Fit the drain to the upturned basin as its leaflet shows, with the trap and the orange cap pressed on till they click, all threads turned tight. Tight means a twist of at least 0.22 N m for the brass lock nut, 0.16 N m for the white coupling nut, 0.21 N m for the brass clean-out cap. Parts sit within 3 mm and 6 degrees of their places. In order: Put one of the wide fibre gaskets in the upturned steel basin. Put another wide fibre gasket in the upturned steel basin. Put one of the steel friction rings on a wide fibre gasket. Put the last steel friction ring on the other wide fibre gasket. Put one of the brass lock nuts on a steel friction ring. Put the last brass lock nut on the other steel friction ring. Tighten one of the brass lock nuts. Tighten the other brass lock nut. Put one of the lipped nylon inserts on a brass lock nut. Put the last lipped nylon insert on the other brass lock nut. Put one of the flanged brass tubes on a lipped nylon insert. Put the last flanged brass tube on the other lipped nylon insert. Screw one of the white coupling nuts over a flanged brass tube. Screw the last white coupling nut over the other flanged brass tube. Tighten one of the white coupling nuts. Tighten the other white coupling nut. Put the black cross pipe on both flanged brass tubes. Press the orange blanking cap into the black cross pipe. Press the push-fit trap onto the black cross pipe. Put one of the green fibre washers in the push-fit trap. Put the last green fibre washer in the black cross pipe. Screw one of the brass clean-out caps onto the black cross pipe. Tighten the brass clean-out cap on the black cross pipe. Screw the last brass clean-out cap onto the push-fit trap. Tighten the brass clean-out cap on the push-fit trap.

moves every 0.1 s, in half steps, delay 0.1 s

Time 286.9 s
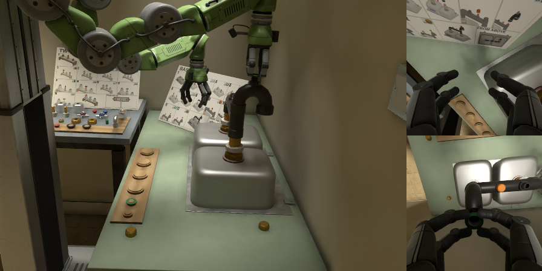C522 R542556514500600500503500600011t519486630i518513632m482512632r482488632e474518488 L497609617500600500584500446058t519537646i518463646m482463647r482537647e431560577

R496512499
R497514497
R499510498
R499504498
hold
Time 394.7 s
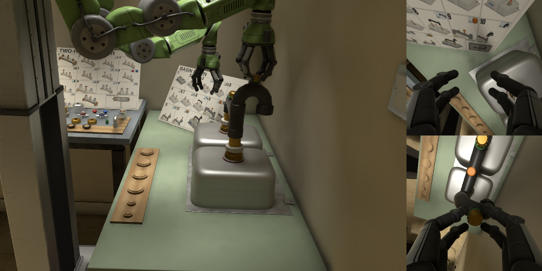C522 R541554514500600500593500538022t518482647i518520646m482519647r482482646e473513486 L508595617500600500584500446058t519537646i518463646m482463647r482537647e444549578

Rt500505500i500496500m500495500r500505500
Rt500505500i500496500m500495500r500505500
Rt500505500i500496500m500495500r500505500
R497500497501508498500t500500499i500495500m500495500r500505500
R497500497501540498500t500499500i500495500m500494500r500505500
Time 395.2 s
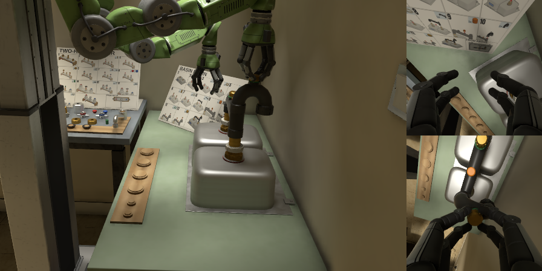C522 R541554514500600500593500538010t518488647i518515647m482513647r482488647e473513486 L508595617500600500584500446058t519537646i518463646m482463647r482537647e444549578

R499500498500568500500i500501500m500493500r500505500e508510502
R499498498500552500500i500502500m500496499r500499500
R497498497500520500500t500504498i500496498m500492496r500504497
Rt500508496i500487495m500490494r500509495
Rt500508497m500493496r500508496
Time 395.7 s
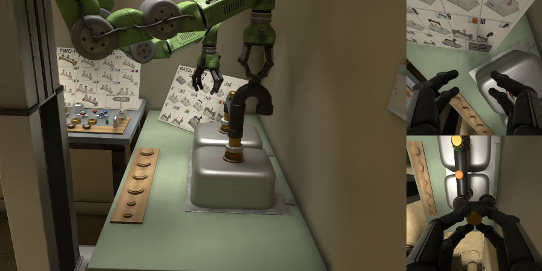C522 R542554514500600500600500502011t519487647i518514647m482509647r482492646e473515486 L508595617500600500584500446058t519537646i518463646m482463647r482537647e444550578

Rm500495498
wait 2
R496496499i500488495
Ri500487495m500494498r500507497
Rt500508497
Rr500508497
hold
R498498499500518500500t499508496i500486494m500494497
R498498499500552500500r500509496
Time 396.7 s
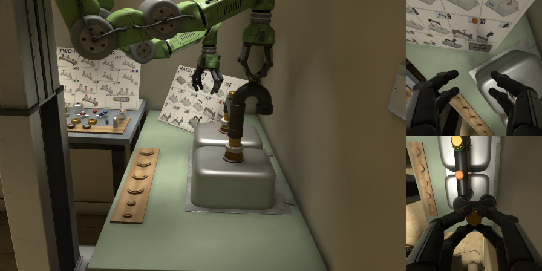C522 R541554514500600500600500502008t519488647i518512646m482507646r482494646e473515486 L508595617500600500584500446058t519537646i518463646m482463647r482537647e444550578

R496496499500556500500m500493497
R497496497500530500500i500490496m500490495r500508496
Rt500508497i500489496m500488495r500508496
hold
Rm500489495
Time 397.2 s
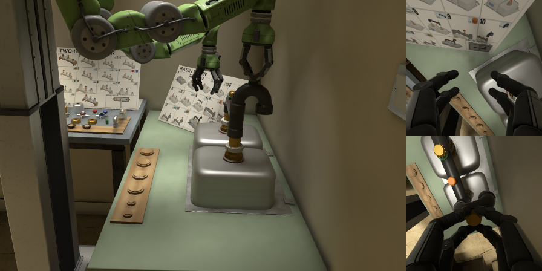C522 R541554514500600500596500472004t519489646i518509646m482506646r482496645e474517486 L508595617500600500584500446058t519537646i518463646m482463647r482537647e444550578

Rt499507497i500492496m500492496r500506497
Rt499500499i500501499m500501499r500496500
Rt499492500i500510500m500512500r500486501
Rt499490501i500513501m500515501r500482502
Rt499490500i500514501m500515501r500481502
Rt499494500i500508501m500509501r500482502
R495500503500484500500t499496500i500503500m500503500r500483502
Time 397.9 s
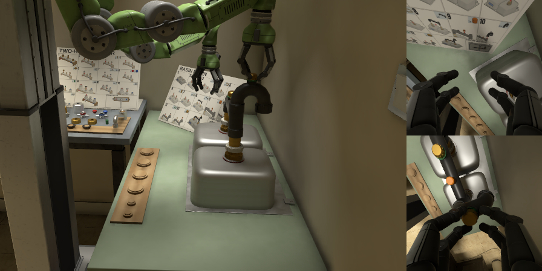C522 R542554514500600500596500472025t519478647i518520646m482519646r482487645e474517486 L508594617500600500584500446058t519537646i518463646m482463647r482537647e444550578

R495500503500458500500t499499500r500484502
R495502503500438500500t499502500i500496499m500496499r500498501
R496500499500432500500t500507498i500491497m500491497r500515497
R497500497500448500500t500508498i500489497m500489497r500520496
R499498498500476500500t500508498i500490497m500489497r500516496e500486500 Le502502501
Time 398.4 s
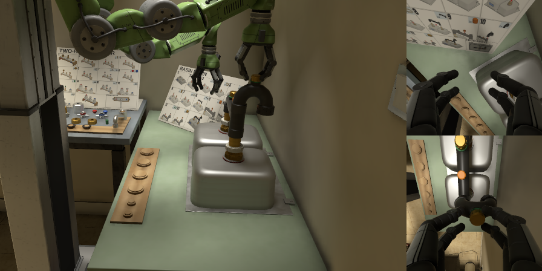C522 R541554514500600500599500512026t518477646i518520645m482519646r482477646e473515486 L508595617500600500584500446058t519537646i518463646m482463647r482537647e444550578

Rt500506499i500492498m500492498r500510497
R497498497t500505499i500493498m500492498r500507498
Rt500505499i500493498m500493498r500507498
Rt500503500i500495499m500496499r500505499
Rt500501500i500496500m500498500r500503500
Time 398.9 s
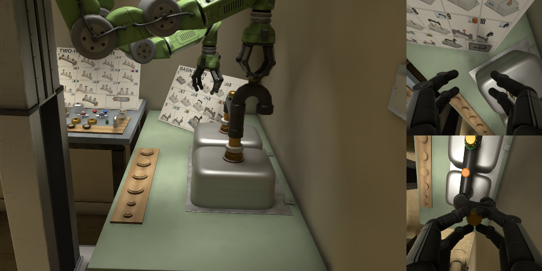C522 R541554514500600500597500523008t518487644i518511643m482509643r482492643e473513486 L508595617500600500584500446058t519537646i518463646m482463647r482537647e444550578

Rm500497500r500504500
R497500497500518500500t500502500i500494499m500495499r500505499
R497500497500548500500i500492498m500494498r500507498
R497500497500552500500t500504499i500492497m500492497r500507497
R497500497500528500500m500491496r500507497
Rt500506498i500492497m500490497r500508497
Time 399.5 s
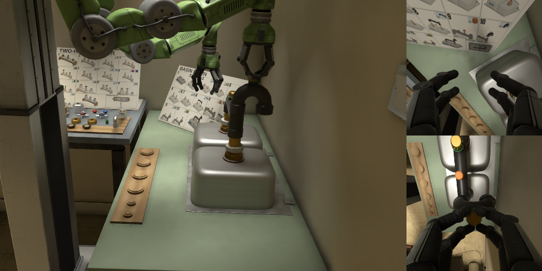C522 R541554514500600500600500497006t518487645i518509644m482510645r482493644e473515486 L508595617500600500584500446058t519537646i518463646m482463647r482537647e444550578

hold
hold
R497500497500524500500t500506498r500509497
R497500497500542500500i500491497
R499500498500532500500m500490496
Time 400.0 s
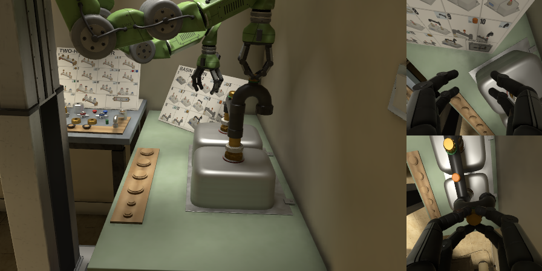C522 R541554514500600500599500485005t518488645i518509645m482509645r482494644e473515486 L508595617500600500584500446058t519537646i518463646m482463647r482537647e444550578

Rt500506498r500509496
hold
hold
R494500498
R492500498
R492502498
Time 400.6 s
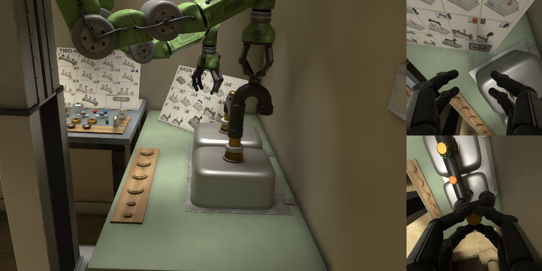C522 R541554514500600500597500477004t519489645i518509645m482509645r482494645e474516486 L508595617500600500584500446058t519537646i518463646m482463647r482537647e444550578

R492502498i500490496m500490496
R492502498t500504499i500494498m500493498r500506498
R492502498t500500501i500500501m500501500r500498500
R492502498t500497502i500504502m500505502r500493502
R492504498i500505502m500505501r500491502
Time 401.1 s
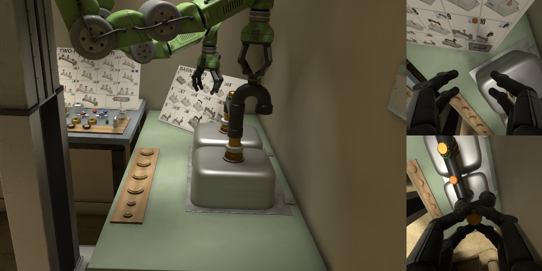C522 R541554514501600500597499477005t519488646i518509645m482510646r482494645e473516486 L508595617500600500584500446058t519537646i518463646m482463647r482537647e444550578

Rt499497500i500506502m500505501r500490502
R497504497t499498500i500508503m500504501r500489503
R499502498i500509503m500501500r500487503
R499502498i500510504r500486504
R499502498t500501500i500511504r500485504
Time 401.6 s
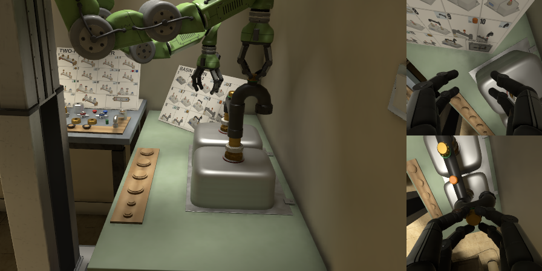C522 R541554514500600500597500477007t518485647i518508644m482515647r482493644e473517486 L508595617500600500584500446058t519537646i518463646m482463647r482537647e444550578

R499502498i500513505m500499500r500484505
R501502498i500514505r500482505
Rt500497500i500511502m500502500r500494501
Rt500491500i500508499m500509500r500497498
Ri500503498r500500498
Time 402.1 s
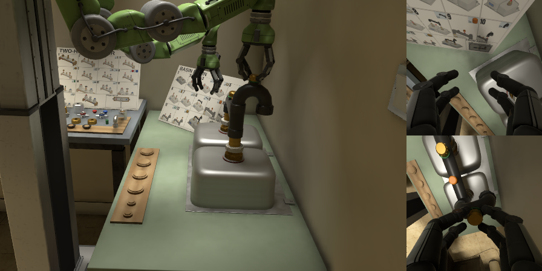C522 R541554514500600499597500475023t518484647i518523649m482515647r482477648e474517486 L508595617500600500584500446058t519537646i518463646m482463647r482537647e444550578

Ri500499498
hold
Rm500501500
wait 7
R499500498
hold
hold
hold
R497484497t500495500i500505500m500506500r500495500
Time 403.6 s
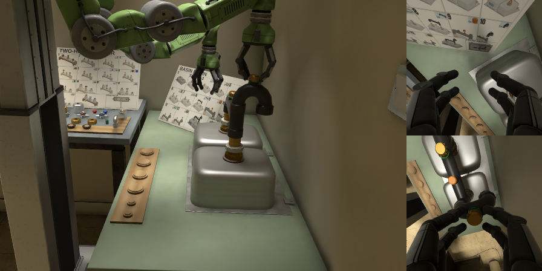C522 R541554514500600500597500475031t518477647i518524647m482523647r482477647e474517486 L508595617500600500584500446058t519537646i518463646m482463647r482537647e444550578

R495472494t500489500i500511500m500511500r500489500
R494474479t500486500i500514500m500514500r500486500
R490488457
R478512428
R465536408
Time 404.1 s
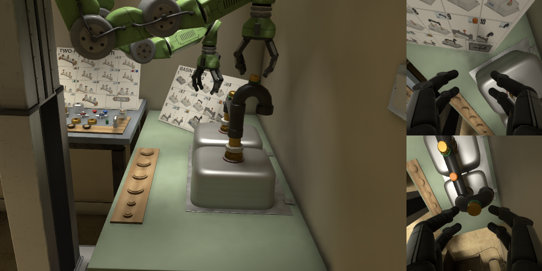C522 R541550510500600500597500475056t518464647i518536647m482535647r482465647e472514484 L508595617500600500584500446058t519537646i518463646m482463647r482537647e444550578

R447554405e438544450
R431564416e426560455 Le500494500
R413568442e416572466 Le500492500
R399568467e406570473 Le502494501
R397560490
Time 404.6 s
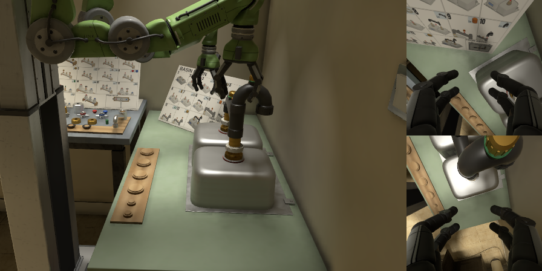C522 R525565489501600500597499475059t518462647i518538647m482537647r482463647e454528472 L508594617500600500584500446058t519537646i518463646m482463647r482537647e443549578

R405550504499500502500
R429536508
R456524508
R480514504
hold
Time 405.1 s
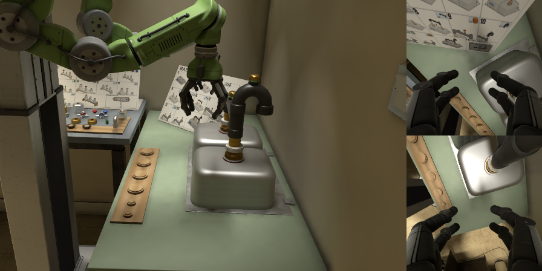C522 R504576489501600500597499475059t518462647i518538647m482537647r482463647e434540468 L508594617500600500584500446058t519537646i518463646m482463647r482537647e444548578

hold
hold
R496498499
hold
hold
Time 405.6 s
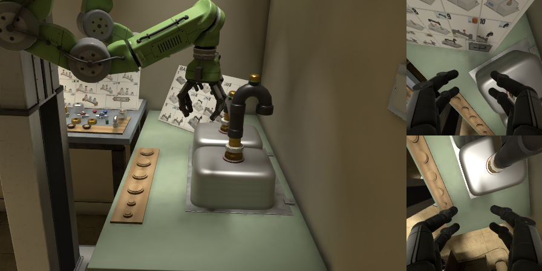C522 R503577489500600500597500475059t518462647i518538647m482537647r482463647e433540468 L508594617500600500584500446058t519537646i518463646m482463647r482537647e444549578

hold
hold
hold
hold
hold
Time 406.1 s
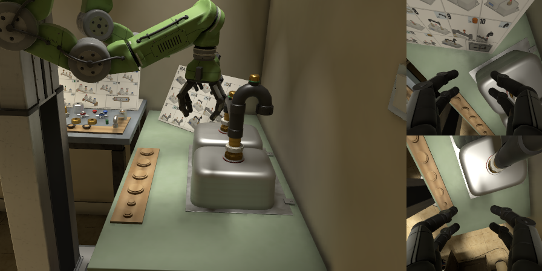C522 R503577489500600500597500475059t518462647i518538647m482537647r482463647e433540468 L508595617500600500584500446058t519537646i518463646m482463647r482537647e444549578

hold
hold
hold
hold
hold
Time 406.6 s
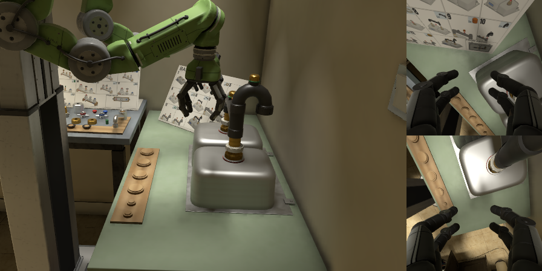C522 R503577489500600500597500475059t518462647i518538647m482537647r482463647e433540468 L508594617500600500584500446058t519537646i518463646m482463647r482537647e444549578

done
